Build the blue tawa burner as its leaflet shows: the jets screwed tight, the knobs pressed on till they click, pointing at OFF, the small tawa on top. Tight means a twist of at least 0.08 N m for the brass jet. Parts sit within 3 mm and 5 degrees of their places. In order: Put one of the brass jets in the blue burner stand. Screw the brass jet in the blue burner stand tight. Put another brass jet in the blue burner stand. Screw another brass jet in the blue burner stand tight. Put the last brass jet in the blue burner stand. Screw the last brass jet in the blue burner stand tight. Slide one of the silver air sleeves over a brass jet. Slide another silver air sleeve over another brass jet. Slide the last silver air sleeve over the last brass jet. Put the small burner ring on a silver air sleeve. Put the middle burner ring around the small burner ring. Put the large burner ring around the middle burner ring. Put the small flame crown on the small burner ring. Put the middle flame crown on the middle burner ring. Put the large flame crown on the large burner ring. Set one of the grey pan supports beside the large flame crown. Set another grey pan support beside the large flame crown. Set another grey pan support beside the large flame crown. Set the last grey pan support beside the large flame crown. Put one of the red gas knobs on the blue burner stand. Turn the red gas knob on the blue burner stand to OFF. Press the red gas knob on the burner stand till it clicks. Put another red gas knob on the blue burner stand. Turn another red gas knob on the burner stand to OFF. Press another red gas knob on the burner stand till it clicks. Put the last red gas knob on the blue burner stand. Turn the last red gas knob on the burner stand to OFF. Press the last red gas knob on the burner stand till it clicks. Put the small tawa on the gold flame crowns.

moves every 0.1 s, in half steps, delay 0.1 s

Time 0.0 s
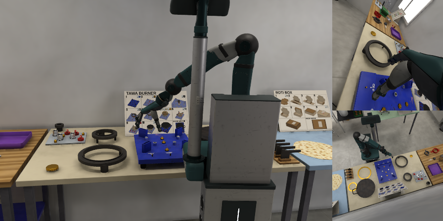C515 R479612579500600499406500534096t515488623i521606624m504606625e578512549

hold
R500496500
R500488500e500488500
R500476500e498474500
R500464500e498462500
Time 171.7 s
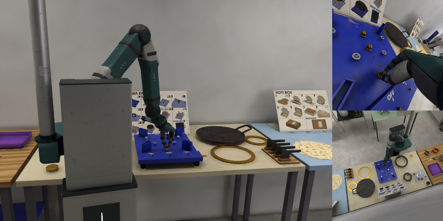C515 R503644607500600500576500565003t516535624i516560625m507545563e469505573

hold
R500502500
R500506500
R500508500
R500508500
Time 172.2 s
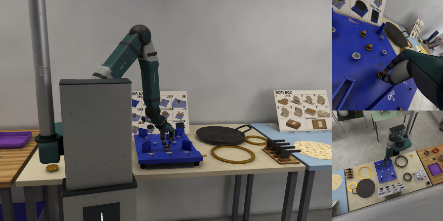C515 R503645607500600500576500565003t516535624i516560625m507545563e469506573

R500506500
R500506500
R500506500
R500506500t499508498
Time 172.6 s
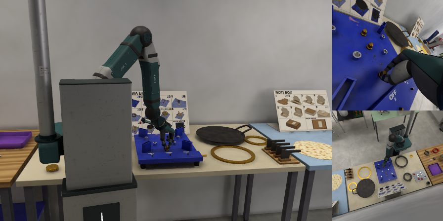C515 R503646607500600500576500565003t516535624i516560625m507545563e471507574

R500506500
hold
R500500500
hold
hold
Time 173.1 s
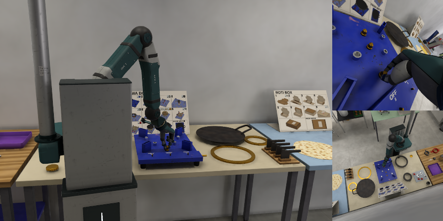C515 R503646607500600500576500565002t516535624i516560625m507545563e471507574

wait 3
Rt501511496i502490497
Rt501513496i502488496
hold
Rt501513496i502487496
hold
hold
Rt500512496i502488496
Rt501511496i502489496m500500501
Rt500498500i500503500m500500502
Rt499495500i500505500m500500503
Rt496497500i504504500
Rt491500500i508500500m500500502
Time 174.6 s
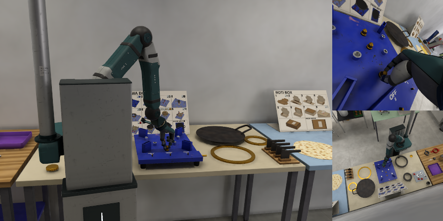C515 R503646607500600500576500565007t515532624i516563625m507545565e471507574

Rt489504500i511496500m500500502
Rt492506500i508494500
Rt499508500i502492499m500500502
Rt507512498i496488497
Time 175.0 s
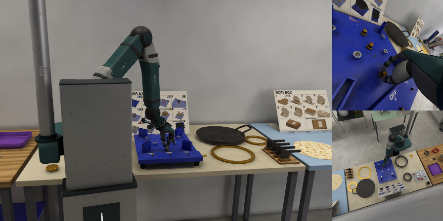C515 R503646607500600500576500565000t504537624i528558625m507545568e471507574

Rt511515497i493485495
Rt513510498i494489496
hold
Rt513511497m500500501
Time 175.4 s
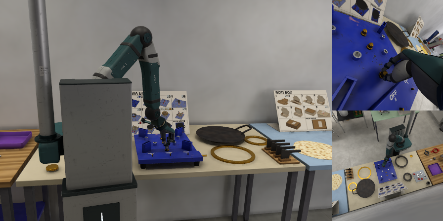C515 R503646607500600500576500565000t508538625i523557625m507545569e471507574

Rt512513496
Rt511514494i497487494
Rt511515494i497486494
Rt511516493i497485493
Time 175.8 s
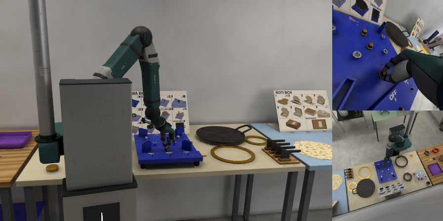C515 R503646607500600500576500565000t511536625i521558625m507545570e471507574

Rt510517493
Rt509518493i500484494
Rt502500500i499501500
Rt501497500i499504500
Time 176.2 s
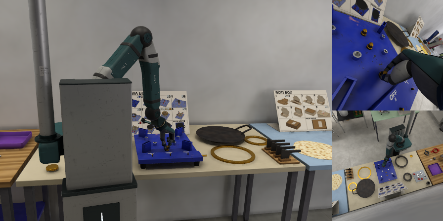C515 R503646607500600500576500565003t517535625i516560625m507545570e471507574

Rt500496500i499505500
Rt498497500i502503500
Rt493499500i507500500
Rt488503500i510497500
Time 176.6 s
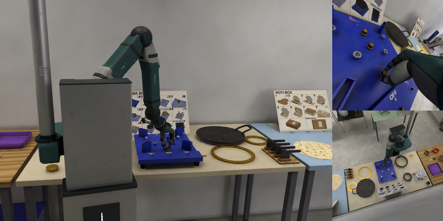C515 R503646607500600500576500565009t514531625i518564625m507545570e471507574

Rt488506500i510495500
Rt495508499i505493499
Rt504511498i498490497
Rt511515497i494485495
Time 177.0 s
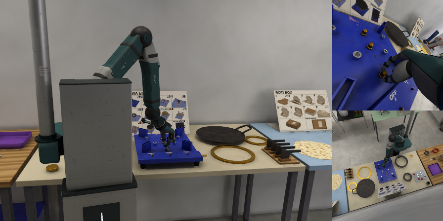C515 R503646607500600500576500565000t505539624i527556624m507545570e471507574

Rt512514497i494485495
Rt513509498i495489496
Rt513510497
Rt513511496i496488495
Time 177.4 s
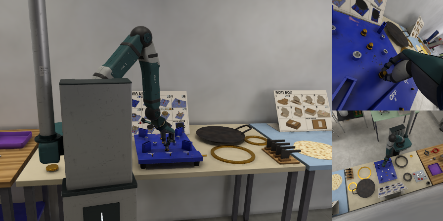C515 R503646607500600500576500565000t508538625i523557625m507545570e471507574

Rt512513495i497487494
Rt512515495i497486494
Rt511516494
Rt510517493
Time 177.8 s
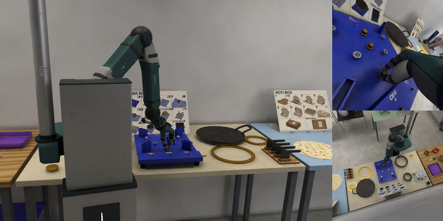C515 R503646607500600500576500565001t512535625i519559625m507545570e471507574

Rt509518493i500484494
hold
Rt503498500i497503500
Rt502495500i497505500
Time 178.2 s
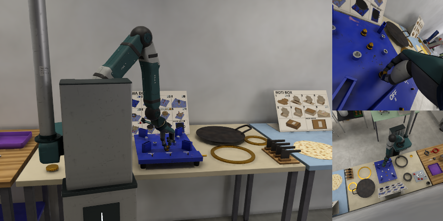C515 R503646607500600500576500565002t515535625i518559626m507545570e471507574

Rt500496499i499505499
Rt495498499i505502499
Rt490502500i510499500
Rt488505500i511495500
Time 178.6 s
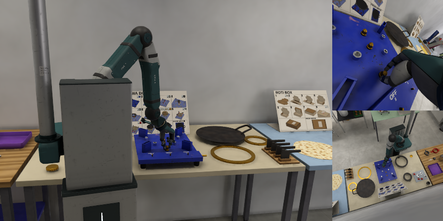C515 R503646607500600500576500565008t513531624i519564625m507545570e471507574

Rt492507500i507494500
Rt500509500i500491499
Rt508513498i495487496
Rt512515497i494485495
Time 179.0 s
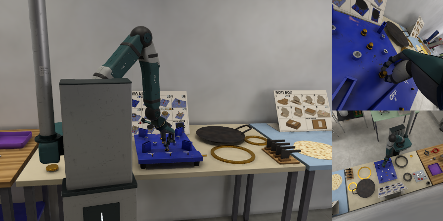C515 R503646607500600500576500565000t505539624i526556625m507545570e471507574

Rt513510498i495489496
hold
Rt513511497
Rt512513495i496488494
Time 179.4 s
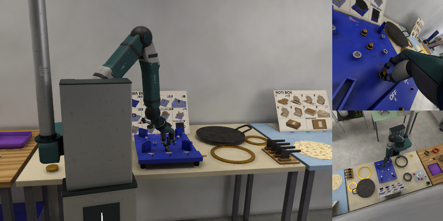C515 R503646607500600500576500565000t508538625i523557625m507545570e471507574

Ri496487494
Rt512515494
Ri498485494
Rt510518493i499484494
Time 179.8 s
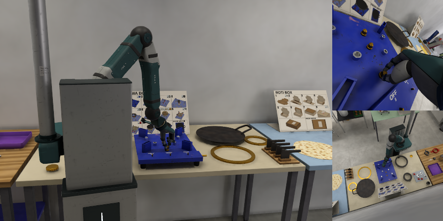C515 R503646607500600500576500565001t511536625i519559625m507545570e471507574

hold
Rt503499500i498501500
Rt502496499i498504499
Rt501496499i498505499
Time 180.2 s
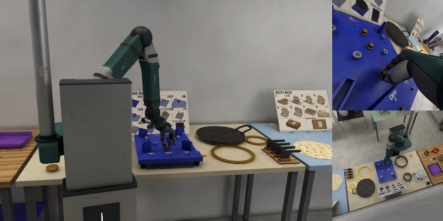C515 R503646607500600500576500565005t516533625i516561625m507545570e471507574

Rt497497499i502503499
Rt492500500i508500500
Rt488504500i511496500
Rt489506500i510495500
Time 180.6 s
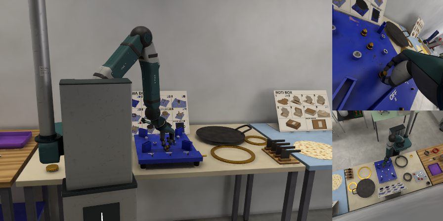C515 R503646607500600500576500565007t509532624i523563625m507545570e471507574

Rt497508500i504493500
Rt506512499i497489498
Rt512515497i494485495
Rt514510498i495488496
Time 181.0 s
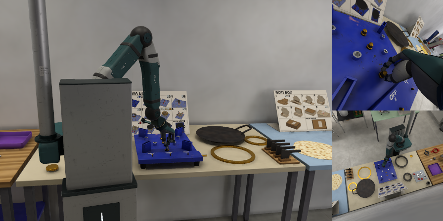C515 R503646607500600500576500565000t506540624i526556625m507545570e471507574

Ri495489496
R500500500
Rt512512496i496488494
Rt511514495i496487494
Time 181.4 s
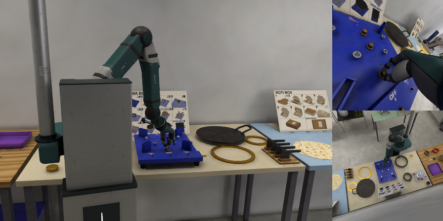C515 R503646607500600500576500565000t509537625i523557625m507545570e471507574

Rt511515494i496486494
Ri497485494
Rt511517493
hold
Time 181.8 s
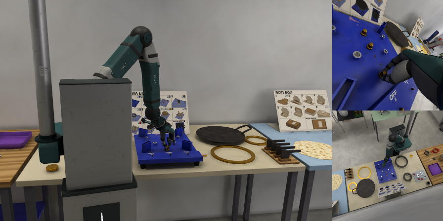C515 R503646607500600500576500565002t513535625i518559625m507545570e471507574

Rt504500500i498501500
Rt503498500i497503500
Rt503496500i498505500
Rt500497499i500503499
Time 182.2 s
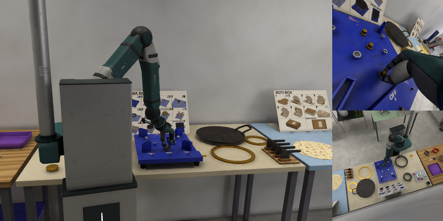C515 R503646607500600500576500565006t516532625i515562626m507545570e471507574

Rt494499499i506501499
Rt489502500i510498500
Rt488505500i511495500
Rt493507500i506494500
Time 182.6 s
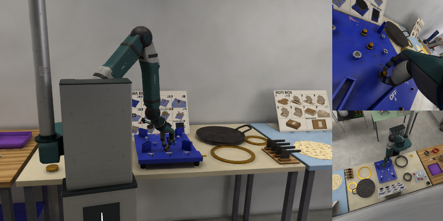C515 R503646607500600500576500565005t506533624i525562625m507545570e471507574

Rt502510499i499491498
Rt510514498i494486496
Rt513515497i494485495
Rt514510498i496489496
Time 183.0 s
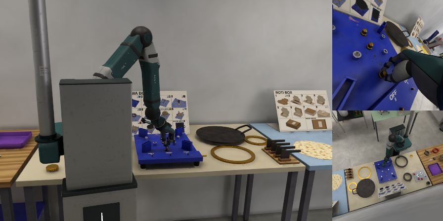C515 R503646607500600500576500565000t506539624i524556625m507545570e471507574

hold
Rt513511496i496488495
Rt512513495i496487494
Ri496486494
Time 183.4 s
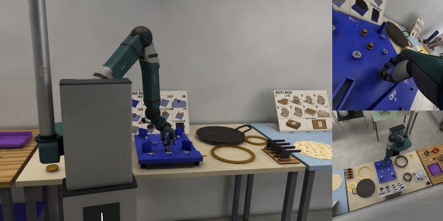C515 R503646607500600500576500565000t509537625i523557625m507545570e471507574

Rt511516494
Ri498485494
Rt511518493
hold
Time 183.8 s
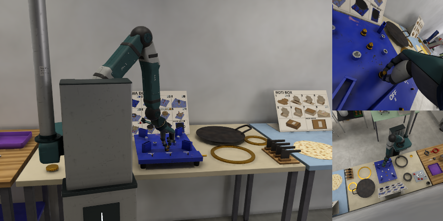C515 R503646607500600500576500565001t511536625i518559625m507545570e471507574

Rt505498500i498502500
Rt504495500i498505500
Rt502495499
Rt497498499i503502499
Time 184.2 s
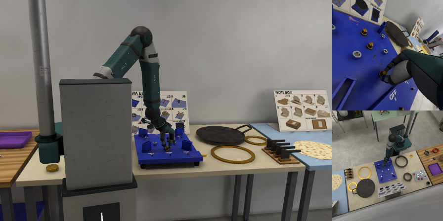C515 R503646607500600500576500565007t516532624i516563625m507545570e471507574

Rt491501500i508499500
Rt488505500i511496500
Rt491506500i509494500
Rt498509500i502492499
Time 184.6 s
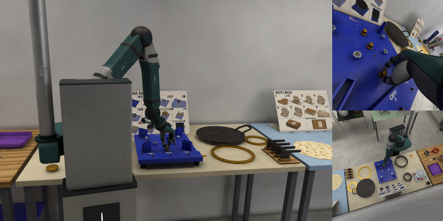C515 R503646607500600500576500565005t506533624i525561625m507545570e471507574

Rt507512499i496488497
Rt512515497i494485495
Rt514510498i495488496
hold
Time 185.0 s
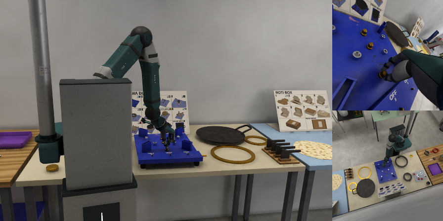C515 R503646607500600500576500565000t506540624i525556625m507545570e471507574

Rt513510497i495488495
Rt513512496i496487494
Rt513513495i496486493
Rt513515494
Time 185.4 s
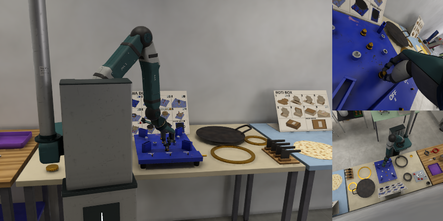C515 R503646607500600500576500565000t508538625i522558626m507545570e471507574

hold
Rt511516494i498484494
hold
Rt505498500i497501500
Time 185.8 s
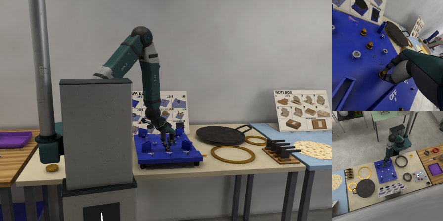C515 R503646607500600500576500565000t512537624i517559625m507545570e471507574

Rt504496500i499504500
Rt504495500i500505500
Rt500497500i502503500
Rt494500500i507501500
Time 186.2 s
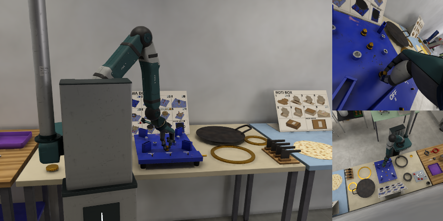C515 R503646607500600500576500565008t516531624i516564625m507545570e471507574

Rt488503500i510497500
Rt488506500i510495500
Rt495507499i505493499
Rt504511498i498490497
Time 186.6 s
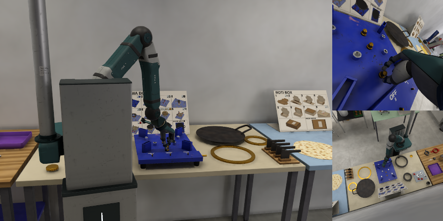C515 R503646607500600500576500565003t504535625i527560626m507545570e471507574

Rt511514497i494485495
Rt512514497i494485495
Rt514509498i496489496
Rt514510498
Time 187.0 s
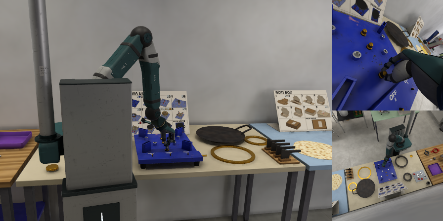C515 R503646607500600500576500565000t506540624i524556625m507545570e471507574

Rt514511497i496488495
Rt512512496i495487494
Rt512514494i496485493
Ri497485493
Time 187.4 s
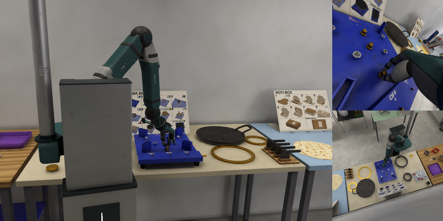C515 R503646607500600500576500565000t511536625i521559626m507545570e471507574

Rt509517493
Ri499484494
Rt507518493
Rt502498500i499502500
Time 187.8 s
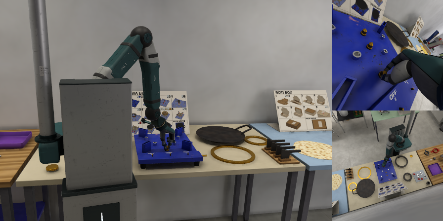C515 R503646607500600500576500565002t515535625i516559625m507545570e471507574

Rt501495500i499505500
Rt499496500i500504500
Rt495498500i504502500
Rt490502500i509499500
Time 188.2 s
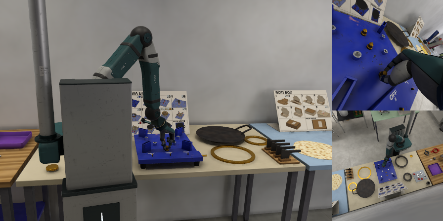C515 R503646607500600500576500565008t515531625i517564625m507545570e471507574

Rt488505500i511496500
Rt492506499i508494499
Rt500509499i501491498
Rt508513498i495487496
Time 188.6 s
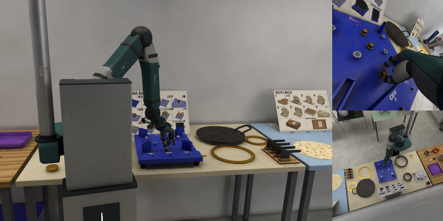C515 R503646607500600500576500565001t504536624i528559625m507545570e471507574

Rt512515497i493485495
Rt513509498i495489496
Rt513510498i496489496
Rt513511497
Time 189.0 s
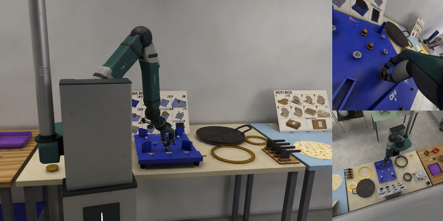C515 R503646607500600500576500565000t508538625i523557625m507545570e471507574

Rt512513496i497488495
Rt512514494i497486494
Rt511516494
Rt510517493i497485493
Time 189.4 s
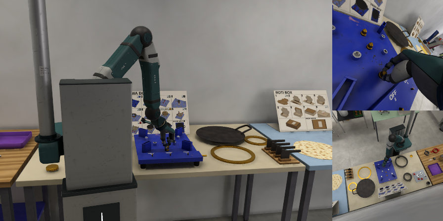C515 R503646607500600500576500565001t511536625i521558625m507545570e471507574

hold
Rt509518493
Rt503499499i499501500
Rt502496499i499504500
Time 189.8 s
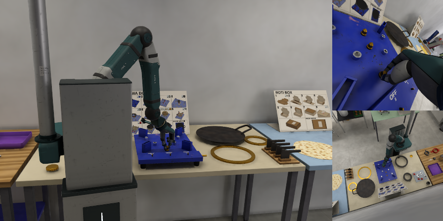C515 R503646607500600500576500565003t515534625i516560625m507545570e471507574

Ri500505500
Rt498498500i503503500
Rt492500500i508500500
Rt488504500i511496500
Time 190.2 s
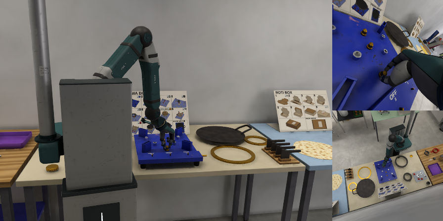C515 R503646607500600500576500565008t515531624i517564625m507545570e471507574

Rt489506500i509494500
Rt496508500i503493499
Rt506512499i497489497
Rt512515497i494485495
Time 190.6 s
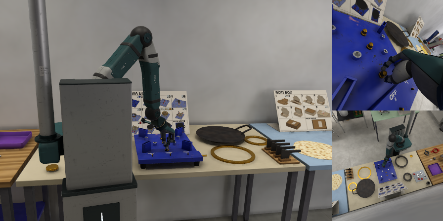C515 R503646607500600500576500565000t505539624i526557625m507545570e471507574

Rt514510498i495488496
hold
Rt513510497i496488495
Rt512512496i495487494
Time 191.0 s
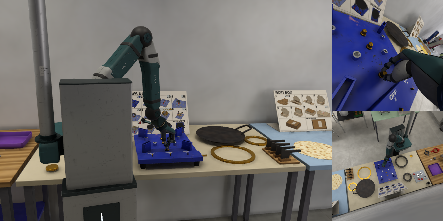C515 R503646607500600500576500565000t508538625i524557625m507545570e471507574

Rt512513495
Ri496486494
Rt512516494
Ri498484494
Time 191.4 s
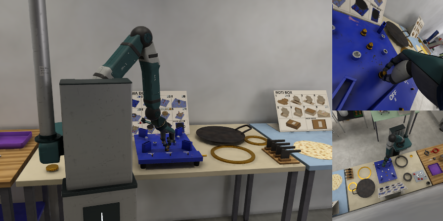C515 R503646607500600500576500565000t510536624i520558625m507545570e471507574

Rt510517493
Rt505499500i498501500
Rt504497500i500503500
Rt503495500i499505500
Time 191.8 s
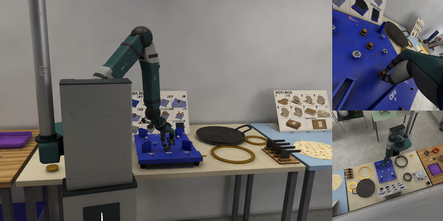C515 R503646607500600500576500565004t514534625i515561626m507545570e471507574

Rt500497499i501503499
Rt495499499i506501499
Rt489503500i510498500
Rt488505500i511495500
